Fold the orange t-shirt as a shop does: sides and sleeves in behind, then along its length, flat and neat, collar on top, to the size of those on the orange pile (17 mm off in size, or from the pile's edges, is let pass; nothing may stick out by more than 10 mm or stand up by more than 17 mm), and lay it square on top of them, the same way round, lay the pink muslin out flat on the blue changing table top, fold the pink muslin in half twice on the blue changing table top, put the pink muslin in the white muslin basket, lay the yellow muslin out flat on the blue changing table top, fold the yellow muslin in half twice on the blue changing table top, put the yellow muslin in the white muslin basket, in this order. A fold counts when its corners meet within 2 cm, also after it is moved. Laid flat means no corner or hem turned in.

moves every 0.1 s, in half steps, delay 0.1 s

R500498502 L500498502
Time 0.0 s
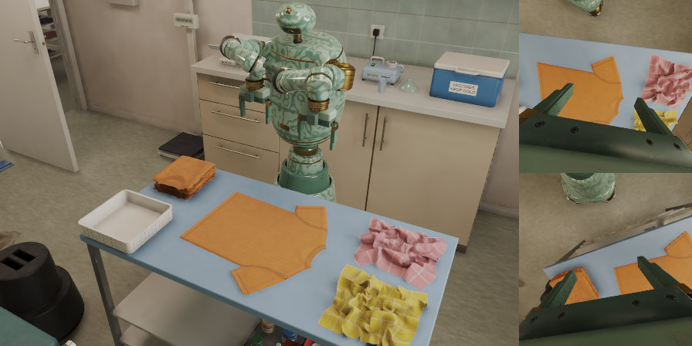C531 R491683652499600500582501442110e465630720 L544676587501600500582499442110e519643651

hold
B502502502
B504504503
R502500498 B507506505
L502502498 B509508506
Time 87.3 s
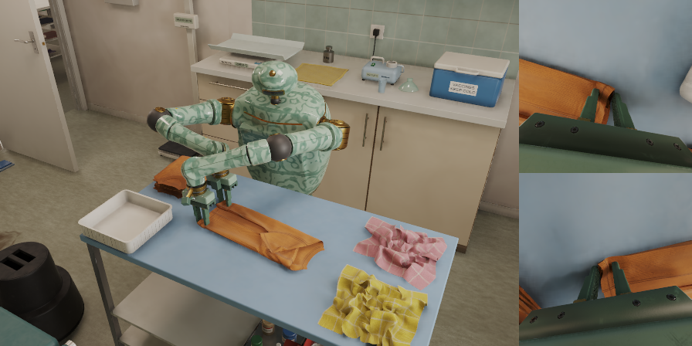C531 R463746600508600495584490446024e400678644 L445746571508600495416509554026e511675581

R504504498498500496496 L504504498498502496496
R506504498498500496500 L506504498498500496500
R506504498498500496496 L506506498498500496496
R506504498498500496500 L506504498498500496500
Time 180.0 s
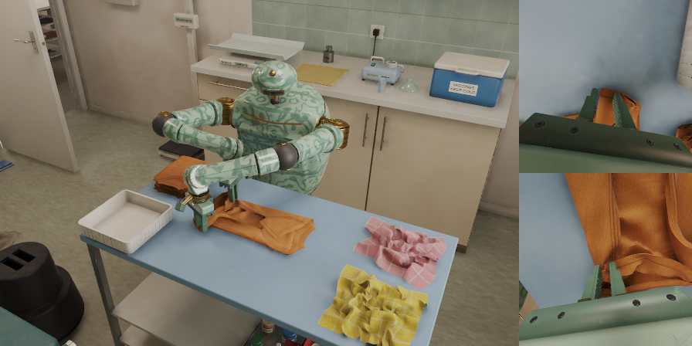C531 R470743603500600499454500411015e406678636 L445744562497600505439495579028e516681577

hold
hold
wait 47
R500500502500500500496
hold
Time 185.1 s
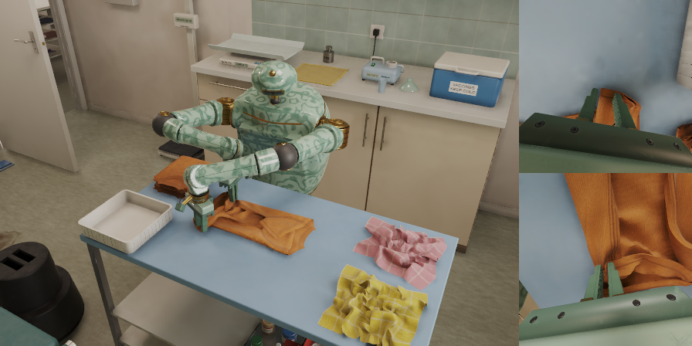C531 R470742603500600499454500411010e406678636 L445744562497600505439495579028e516681577

hold
R502498500500500500503
R502498500500500500495
hold
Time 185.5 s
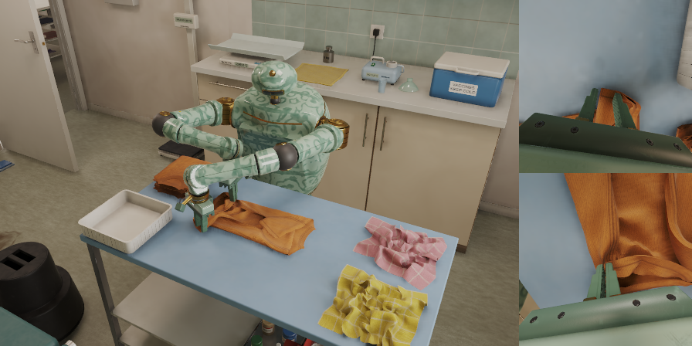C531 R470742603500600499454500411003e406678636 L445744562497600505439495579028e516681577

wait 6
L500500502
L500504502
L500506500
L500504500
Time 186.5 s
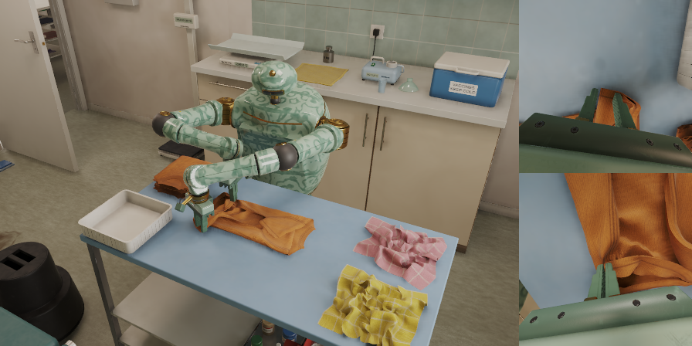C531 R470742603500600499454500411003e406678636 L445745562497600505439495579028e516681577

L500504502
L500504502
L502506502
L502506500
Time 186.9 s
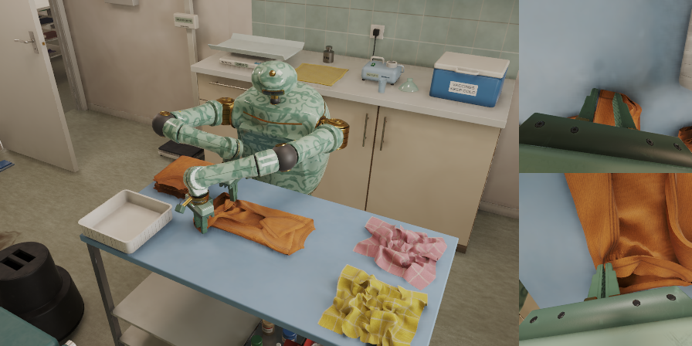C531 R470742603500600499454500411003e406678636 L445746562497600504439495579028e516682577

L500504500
L500506502
hold
hold
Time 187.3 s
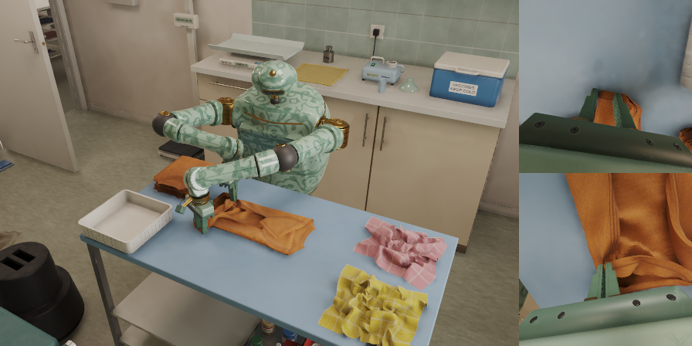C531 R471742603500600499454500411003e406678636 L445746562497600504439495579029e516682577

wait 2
L500504502
hold
L500504502498502498496
L500504504
L498504504500500500496
R500500500 L498504504
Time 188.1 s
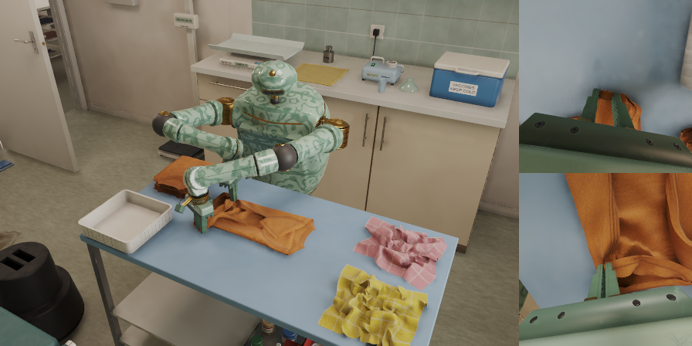C531 R470742603500600499454500411003e406678636 L444746562497600503440496580021e515682577

L498506504502500502495
L498504506504500502500
L498504506504500502496
L496504506
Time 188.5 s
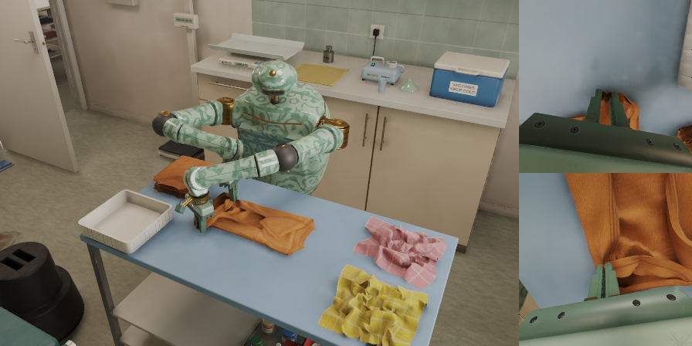C531 R470742603500600499454500411003e406678636 L444746563496600506439493579012e516682577

L496506506504500502497
L496504506
L498504506504500502497
L496504508
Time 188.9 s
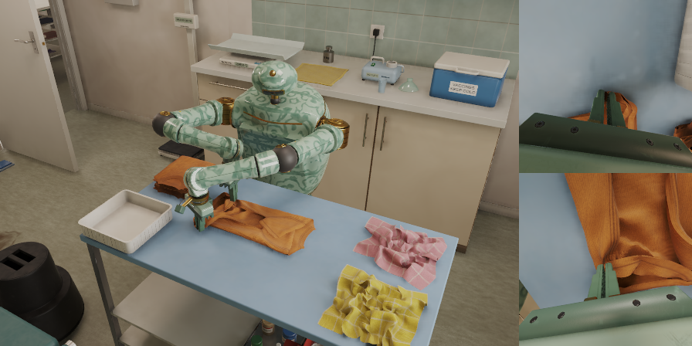C531 R470742603500600499454500411003e406678636 L443746563494600508439490579003e516683577

hold
hold
hold
L498504504
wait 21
L498506504
hold
L498504504
hold
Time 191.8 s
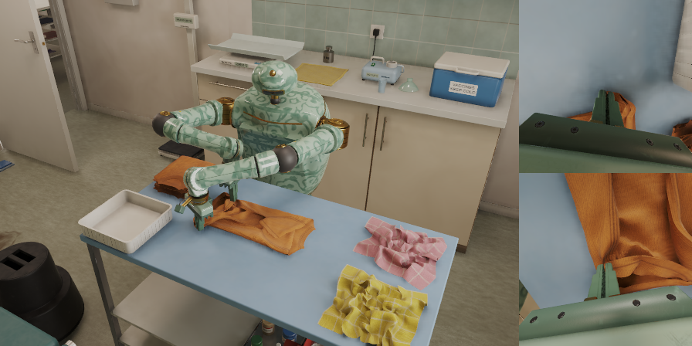C531 R470742603500600499454500411003e406678636 L443746564494600508439490579003e516683577

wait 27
R498492504 L498496504502504498500
R496484506 L498486504502510496500
R494478508 L498476504502512494500
R494474510 L498470502504514494500
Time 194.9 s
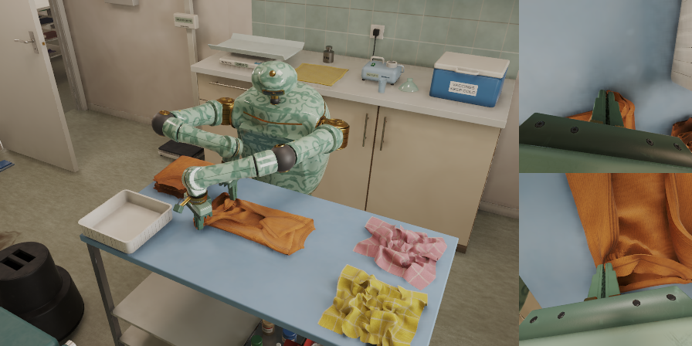C531 R470741603500600499454500411003e406678637 L443745564496600509442490581003e514682578

R494474510502500502500 L498470502504514492500
R494474510 L496472502504514492500
R494478508 L496474502502514492500
R496482508 L498478502502510494500
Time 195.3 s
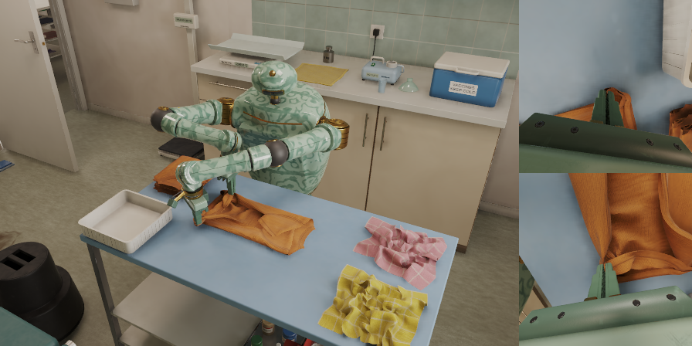C531 R469736605500600500454500411003e405674639 L442739564503599512449491586003e507682585

R498488506 L500486504500506496500
hold
hold
hold
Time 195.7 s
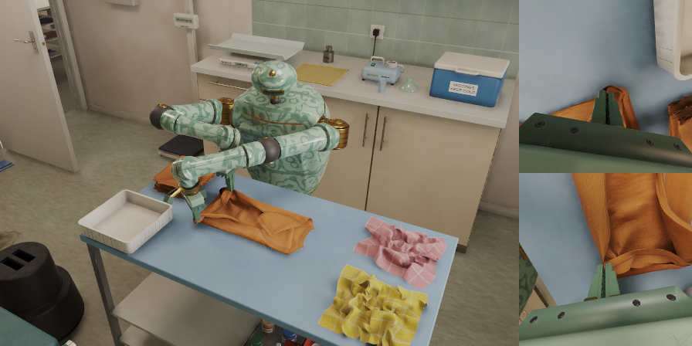C531 R468733606500600500454500411003e404673640 L442736565506599513454492588003e502683592

hold
hold
L502500500
hold
L500500500
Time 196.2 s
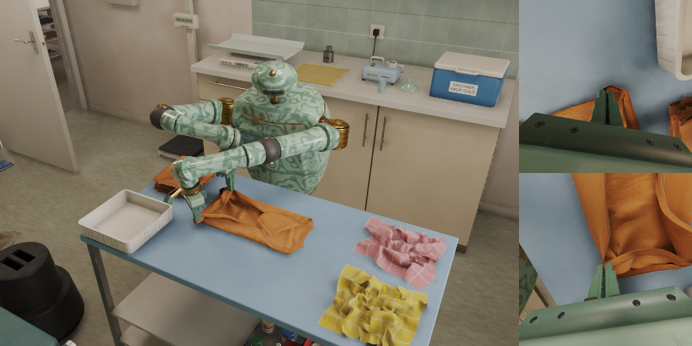C531 R468733606500600500454500411003e404673640 L442736565506599513453492588003e502683592

hold
hold
hold
R502508498
R504516498
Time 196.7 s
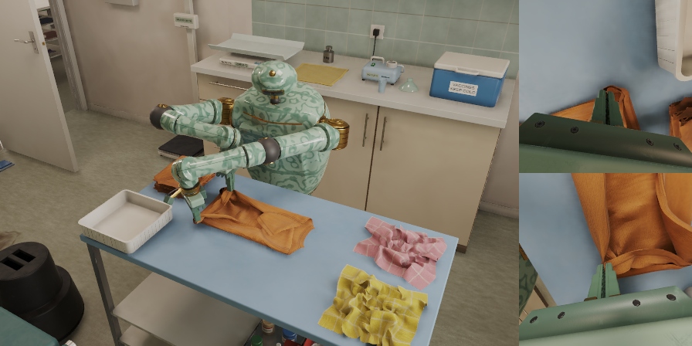C531 R468733606500600500454500411003e404673640 L442736564506599512453492588003e502684592

R504524496
R504526496
R504524496
R504520498498500500512
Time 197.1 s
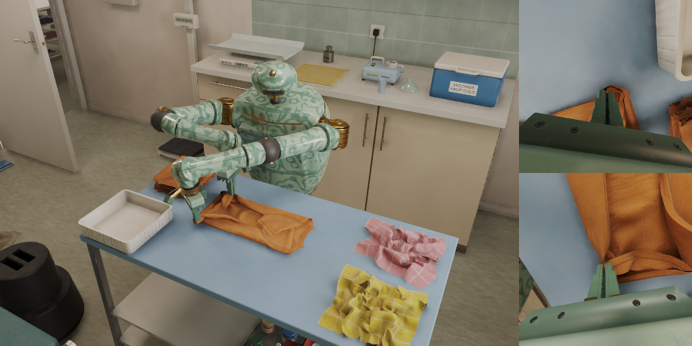C531 R468738605500600500454500411003e405675638 L442736564506599512453492588003e502684592

hold
R502504500
hold
hold
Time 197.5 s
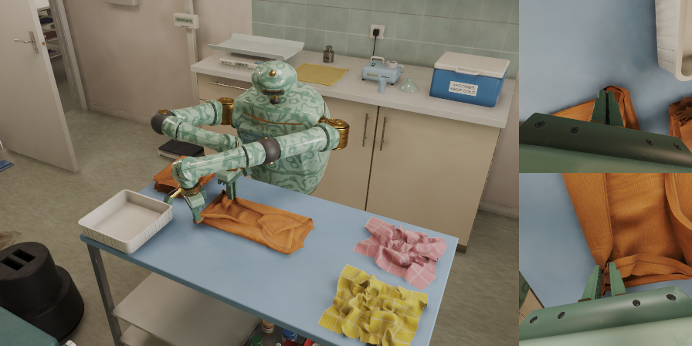C531 R469741604500600500454500411015e405677638 L442736564506599512453492588003e502684592

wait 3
R496496504
R492496506502500498500
R492496506
R494496506
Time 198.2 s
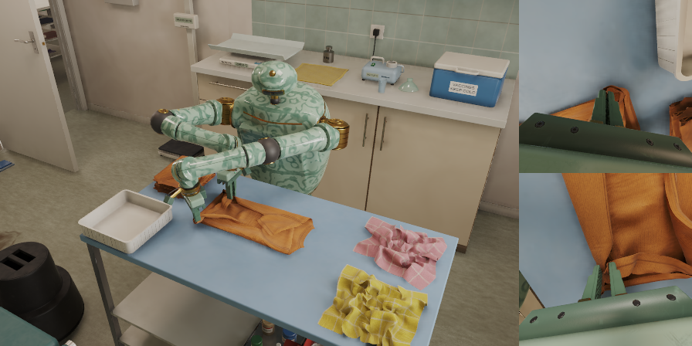C531 R468740605500600500454500411015e404677638 L442736564506599513453492588003e502684592

R496496504 L502498500
hold
hold
hold
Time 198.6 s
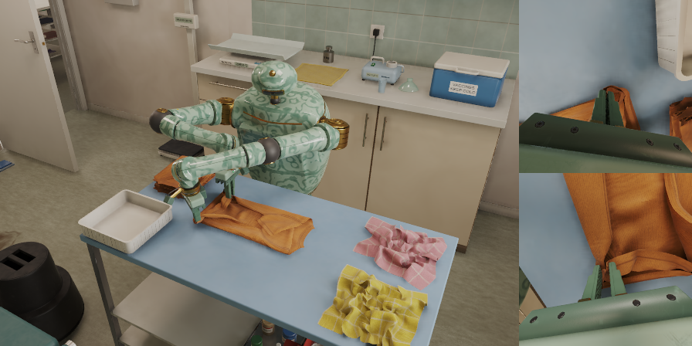C531 R467740606501600501454501411015e403677639 L442736564506599513453492588003e502683592

R500502502498500502485
R500504502
hold
hold
hold
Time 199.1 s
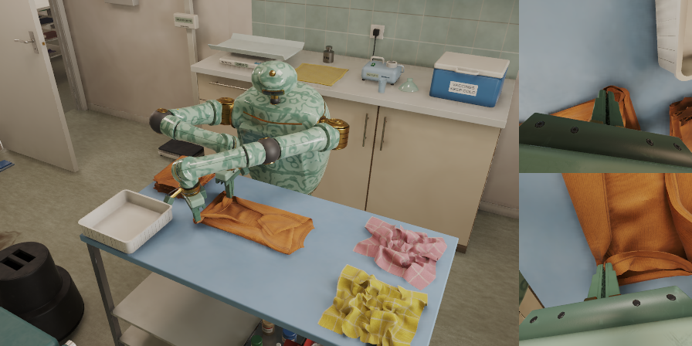C531 R467741606500600500454500411003e403677639 L442736564506599513453492588003e502683592

hold
R498492504
R494486508
R490480512
R490478514
R490476514
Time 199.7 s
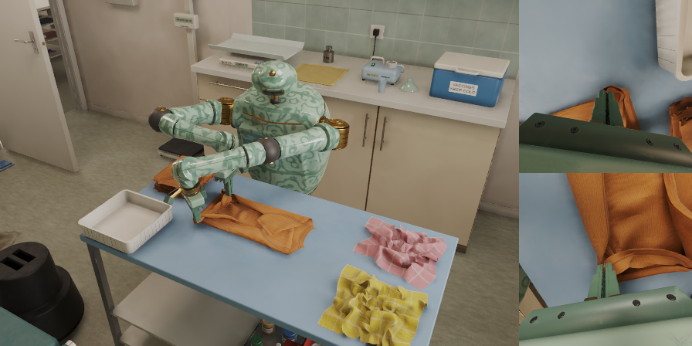C531 R466738607500600500454500411003e402676641 L442736564506599513453492588003e502683592

R490478514
R490480514
R492482510
R496490506
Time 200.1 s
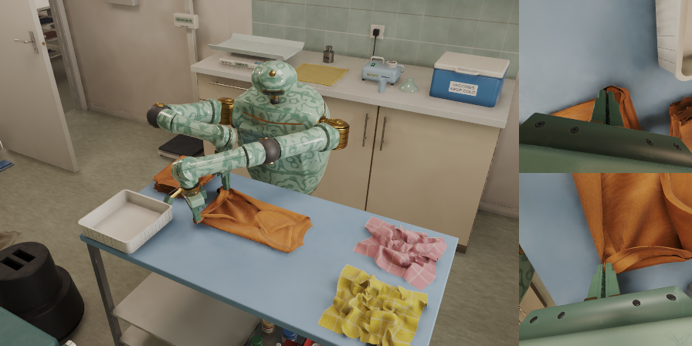C531 R463734610500600500454499411003e400673644 L442736564506599513453492588003e502683592

hold
hold
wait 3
R500498502500500500510
R500498502500500500523
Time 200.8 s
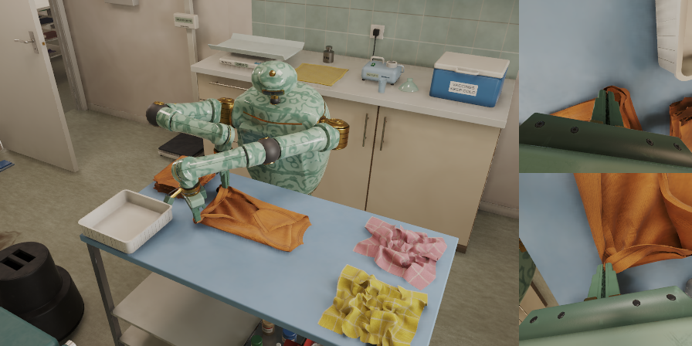C531 R463733610500600500454500411003e399672645 L442736564506599513453492588003e502683592

R500496500
R500496500
R502492500
R504488500
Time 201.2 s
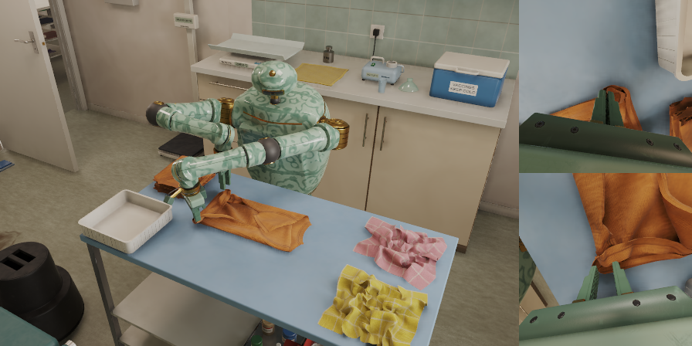C531 R463732610500600500454500411026e399672645 L442736564506599513453492588003e502683592

R504486500
R504488500500498500503
hold
R502498500500500500500
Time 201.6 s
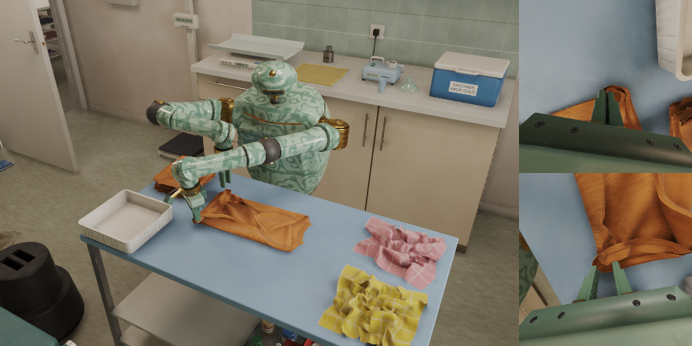C531 R463730610500600500455500411027e400671645 L442736564506599513453492588003e502683592

hold
hold
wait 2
R502500502500506500500
R502502504500514500497
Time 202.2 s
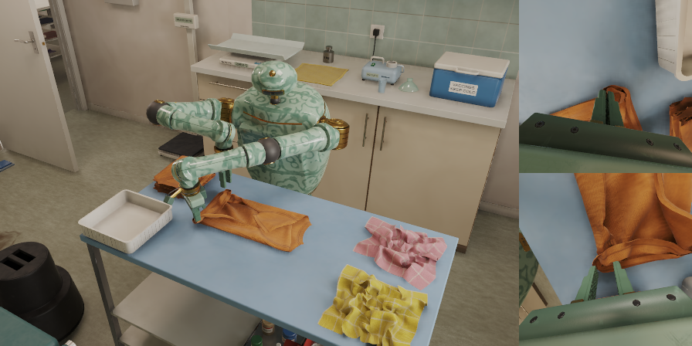C531 R463730610500600500454500411029e400671645 L442736564506599513453492588003e502683592

R504504506500520500500
R506506506500522500500
R506506506500524500500
R506506506500528500500
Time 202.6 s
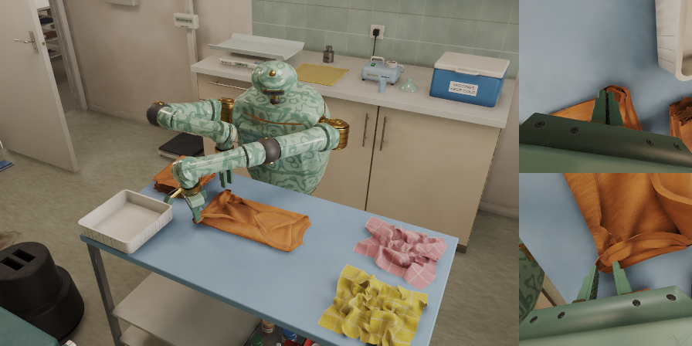C531 R464731611500600500440500420026e400672644 L442736564506599513453492588003e502683592

R506508506500530500500
R506508506500530500496
R506508506500530500500
R506508506500532500500
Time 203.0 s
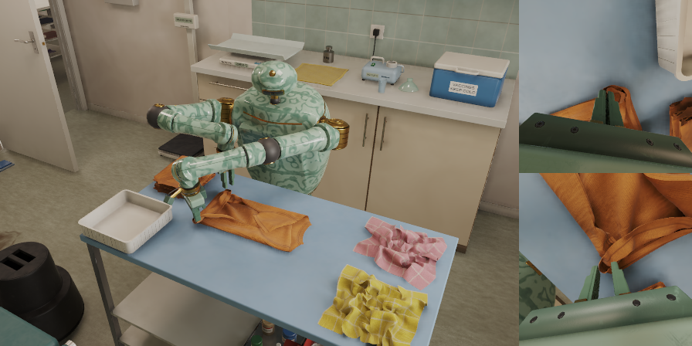C531 R465733612500600500423500436022e400675644 L442736564506599513453492588003e502683592

R506508508500530500500
R506508508502528500497
R506506506500526500500
R506506504500524500500
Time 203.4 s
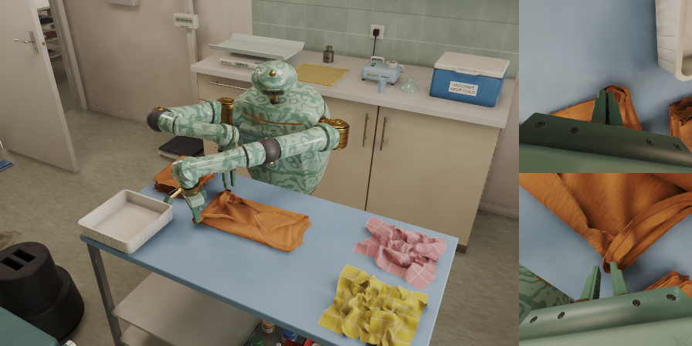C531 R466735613500600501413500452019e400676643 L442736564506599513453492588003e502683592

R506504504500520500500
R504504504500516500500
R502502504500510500500
hold
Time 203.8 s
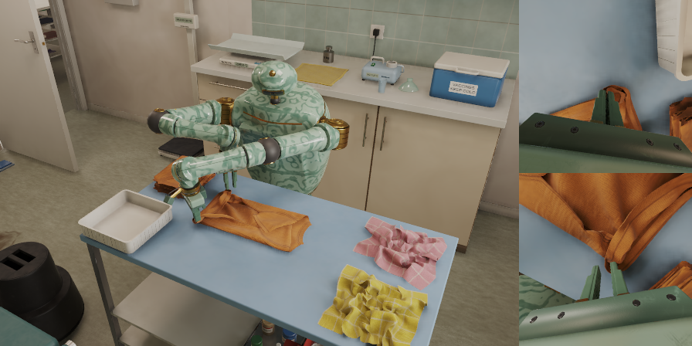C531 R467736614500600500407500464019e400678642 L442736564506599513453492588003e502683592

hold
R502506500
R502514498500498500497
R502520498
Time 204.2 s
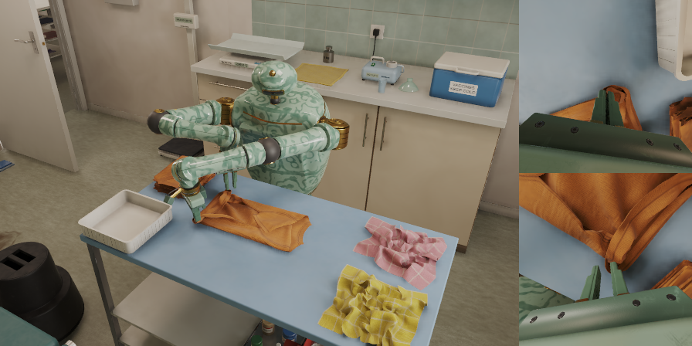C531 R467737614500600500406500465019e400679642 L442736564506599512453492588003e502683592

R502522498
R502522500
R502516500
R502508500
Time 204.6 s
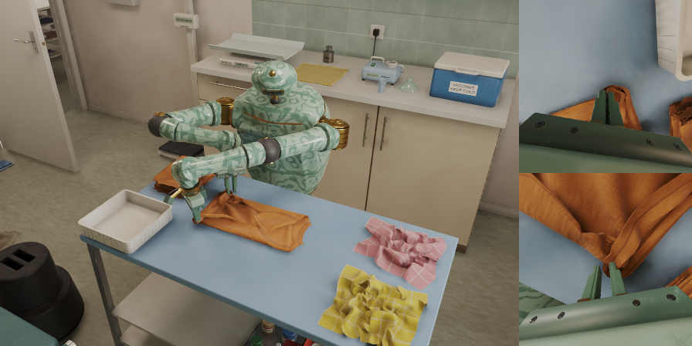C531 R468742613500600501407500464016e401681641 L442736564506599513453492588003e502683592

R500502500498500500497
hold
R500500502500500500494
R502500502500500500494
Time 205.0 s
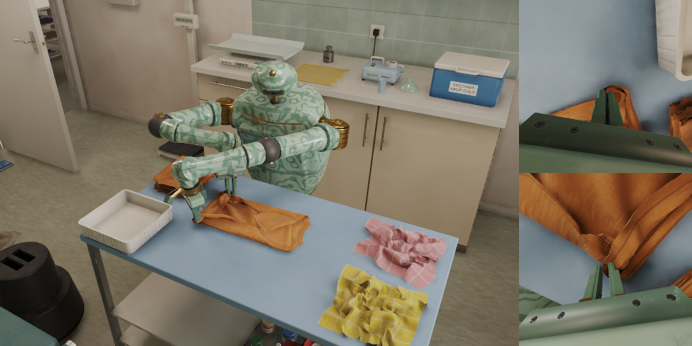C531 R468742613500600500407500464004e400682641 L442736564506599512453492588003e502683592

R502498502500500500495
hold
R500498500
hold
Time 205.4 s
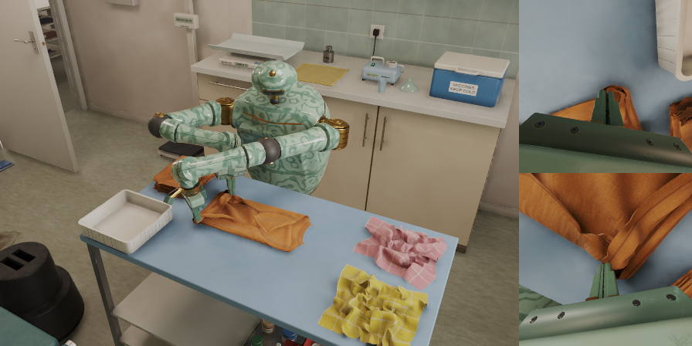C531 R468742613500600500407500464000e401682641 L442736564506599513453492588003e502683592

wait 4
R500498502
R498492504500494500500
R496484504500486500500
R494478506500480500500
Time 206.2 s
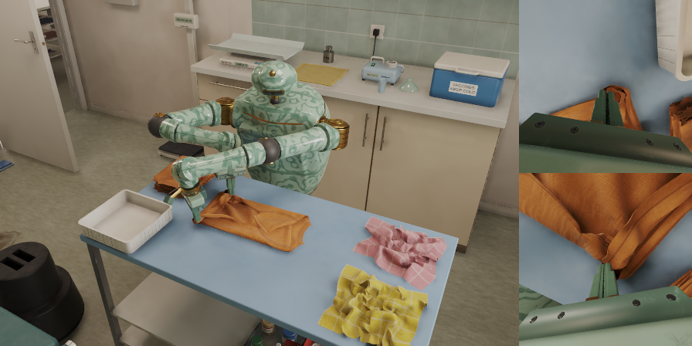C531 R467742613500600500407500463000e400682641 L442736564506599513453492588003e502683592

R494476508500478500500
R494474508500476500500
R492472508500476502500
R494476506500480502500
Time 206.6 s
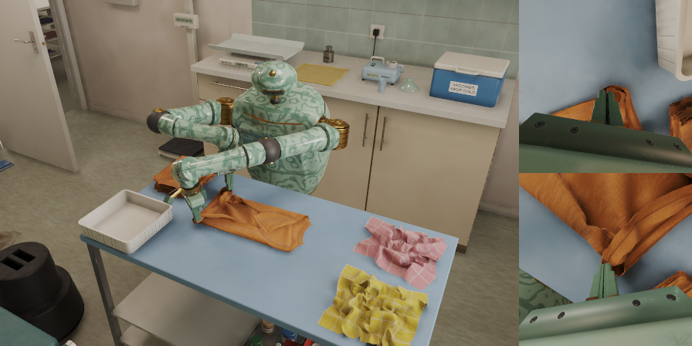C531 R466737615500600500414500449000e399678644 L442736564506599513453492588003e502683592

R496482506500484500500
R498490504
R498496502
R500498500500500500500
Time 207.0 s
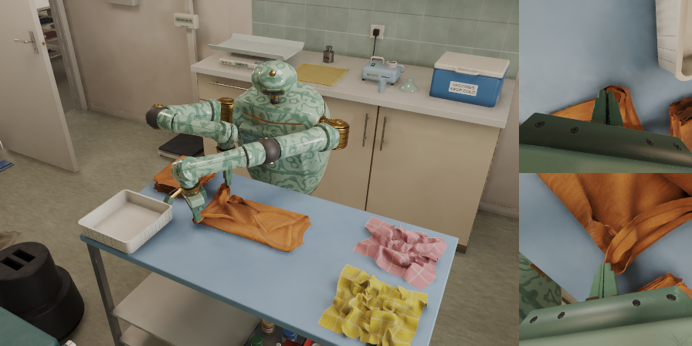C531 R465733616500600500421500439000e398675645 L442736564506599513453492588003e502683592

hold
hold
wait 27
R502494508500494500500
R502488514500486500500
